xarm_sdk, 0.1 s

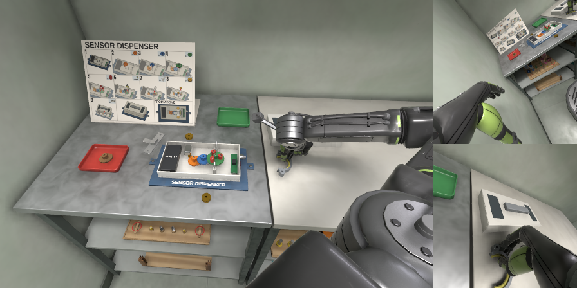R 325 -507 817, 2 1 -100, 21 -98 0, 5, tips 15 37 124, 24 57 125, 6 57 125, -10 40 62, -21 40 56. L 267 414 1075, 0 0 -100, -85 53 0, 96, tips 15 12 123, 21 -106 124, 4 -106 125, -13 -107 122, -28 -104 102. Base. Head -36 45. Camera 85 -48 1342, 57 -41 -71, -59 -81 0
right.set_servo_cartesian([325.0, -506.8, 816.9, -179.8, -1.0, 12.3])
right.set_gripper_position(46)
right.move_thumb(15.2, 36.6, 123.7)
right.move_index(23.9, 56.7, 125.4)
right.move_middle(6.1, 56.8, 125.2)
right.move_ring(-9.8, 40.2, 61.5)
right.move_little(-21.0, 40.4, 56.0)
left.set_servo_cartesian([266.8, 413.8, 1075.4, 179.9, 0.0, -121.8])
left.set_gripper_position(850)
left.move_thumb(15.0, 12.0, 123.1)
left.move_index(21.1, -105.7, 124.2)
left.move_middle(4.0, -106.2, 125.3)
left.move_ring(-12.5, -106.9, 121.5)
left.move_little(-28.1, -104.4, 102.2)
base.move(0.0, 0.0, 0.0)
head.move(-36.0, 45.1)

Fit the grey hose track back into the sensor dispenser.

right.set_servo_cartesian([325.0, -506.9, 838.8, -179.8, -1.0, 12.3])
right.set_gripper_position(0)
right.move_thumb(17.0, 51.1, 118.4)
right.move_index(22.0, 48.5, 122.5)
right.move_middle(5.5, 50.1, 122.4)
right.move_ring(-9.8, 40.2, 59.0)
right.move_little(-21.0, 40.0, 54.6)
left.set_servo_cartesian([266.8, 413.8, 1075.4, 179.9, -0.1, -121.8])
head.move(-35.8, 45.1)
